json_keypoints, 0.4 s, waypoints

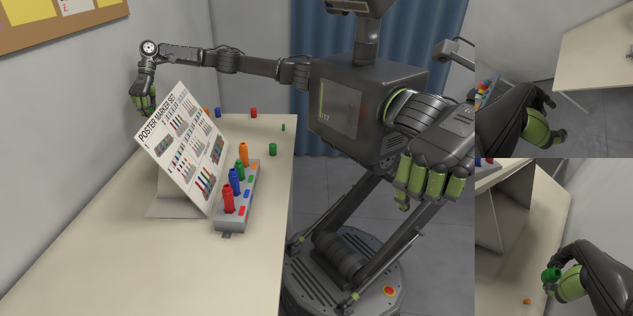R 549 -492 158, 0 -1 -100, 68 73 0, 21, tips 15 28 124, 23 64 125, 6 63 126, -10 40 60, -21 40 54. L 340 429 301, 0 0 -100, -100 9 0, 27, tips 15 -17 125, 15 -75 125, 6 -44 74, -10 -41 66, -21 -39 59. Base. Camera 700 627 599, -34 -78 -53, -89 44 -8
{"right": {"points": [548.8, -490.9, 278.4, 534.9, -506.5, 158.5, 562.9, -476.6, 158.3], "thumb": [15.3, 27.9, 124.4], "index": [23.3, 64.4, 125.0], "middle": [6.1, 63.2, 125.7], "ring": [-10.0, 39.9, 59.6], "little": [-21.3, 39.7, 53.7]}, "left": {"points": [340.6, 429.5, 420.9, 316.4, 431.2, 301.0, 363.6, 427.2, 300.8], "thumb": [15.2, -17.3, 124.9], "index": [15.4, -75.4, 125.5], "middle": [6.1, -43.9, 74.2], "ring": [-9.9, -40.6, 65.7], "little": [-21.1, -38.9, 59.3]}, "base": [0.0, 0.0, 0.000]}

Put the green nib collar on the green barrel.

{"right": {"points": [526.0, -466.7, 372.4, 517.7, -477.8, 252.5, 533.6, -457.1, 252.3], "thumb": [15.3, 41.9, 120.4], "index": [22.5, 59.1, 123.5], "middle": [5.6, 55.7, 122.7], "ring": [-9.9, 41.6, 56.2], "little": [-21.4, 40.8, 51.7]}, "left": {"points": [340.6, 429.8, 421.1, 316.5, 431.3, 301.2, 363.6, 427.3, 301.0], "thumb": [15.3, -17.4, 124.9], "index": [15.3, -76.0, 125.4], "middle": [6.0, -44.0, 74.4], "ring": [-10.1, -40.6, 65.4], "little": [-20.8, -38.8, 59.4]}, "base": [0.0, 0.2, 0.000]}
